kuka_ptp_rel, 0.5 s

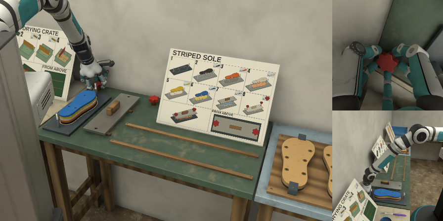R joints 6 77 60 -18 22 -114, 801 -101 32, 34 -15 -93, -50 81 -32, 44, tips 0 -33 147, 27 -9 147, 17 24 147, -17 23 147, -30 -9 147. Torso joints 832. Base. Camera -644 -378 767, 85 -3 -52, -2 -100 1

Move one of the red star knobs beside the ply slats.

PTP_REL {A1 0.00, A2 0.03, A3 -0.05, A4 0.01, A5 0.02, A6 -0.01}
GRIP(25.5)
SET_thumb({thumb_x 0.0, thumb_y 7.5, thumb_z -2.5})
SET_index({index_x -8.8, index_y 2.5, index_z -4.2})
SET_middle({middle_x -5.0, middle_y -7.3, middle_z -3.5})
SET_ring({ring_x 4.6, ring_y -6.8, ring_z -3.5})
SET_little({little_x 8.3, little_y 3.3, little_z -3.7})
